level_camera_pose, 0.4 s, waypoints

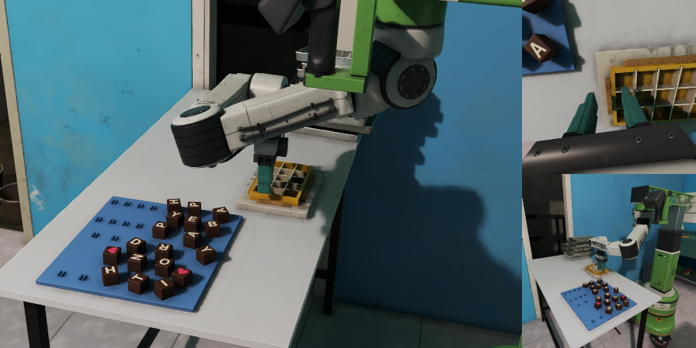R 39 741 1442, 0 100 1, 14 -1 99, 40. Base. Camera 811, 2 45 90, 100 -4 0
R510685610500600501514499599040 B500500500

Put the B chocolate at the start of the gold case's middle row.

R484687579500600500478500597040
